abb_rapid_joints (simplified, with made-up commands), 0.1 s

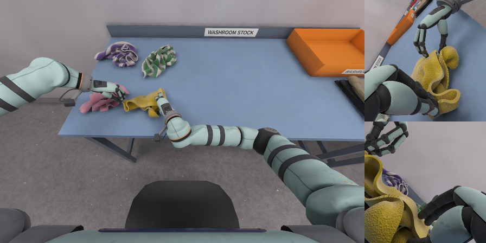R joints 57 22 -69 110 -3 -81 100, 502 97 843, 61 28 -74, 67 31 67, 30, tips 12 18 105, 18 61 106, 3 61 106. L joints 52 81 -44 103 134 -59 -35, 503 261 867, 4 -14 -99, -33 93 -14, 0, tips 13 -34 106, 18 -41 105, 4 -42 105. Torso joints 176. Base. Head 0 49. Camera 178 2 1274, 48 0 -87, 0 -100 0
T_ROB_R: MoveAbsJ [57.2,21.7,-69.3,109.7,-2.7,-81.3,99.8], v10, fine, tool0;
T_ROB_R: g_MoveTo 30.1;
T_ROB_R: Set_thumb [12.1,18.1,104.7];
T_ROB_R: Set_index [17.9,60.6,105.8];
T_ROB_R: Set_middle [3.0,61.1,105.8];
T_ROB_L: MoveAbsJ [51.8,80.8,-44.1,102.8,134.2,-59.4,-35.0], v10, fine, tool0;
T_ROB_L: g_MoveTo 0.0;
T_ROB_L: Set_thumb [13.5,-34.1,105.8];
T_ROB_L: Set_index [17.7,-40.9,105.0];
T_ROB_L: Set_middle [4.1,-41.9,105.4];
Set_torso [176.0];
Set_base [0.0,0.0,0.0];
Set_head [0.0,48.7];

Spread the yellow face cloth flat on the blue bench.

T_ROB_R: MoveAbsJ [58.5,21.6,-69.7,108.3,-2.4,-80.7,100.7], v60, fine, tool0;
T_ROB_R: g_MoveTo 30.4;
T_ROB_R: Set_thumb [11.9,17.8,104.4];
T_ROB_R: Set_index [17.9,60.7,105.8];
T_ROB_R: Set_middle [2.7,60.7,106.0];
T_ROB_L: g_MoveTo 0.1;
T_ROB_L: Set_thumb [19.7,-79.3,78.1];
T_ROB_L: Set_index [14.4,-16.8,89.6];
T_ROB_L: Set_middle [4.2,-28.4,97.3];
Set_base [0.0,0.1,0.0];
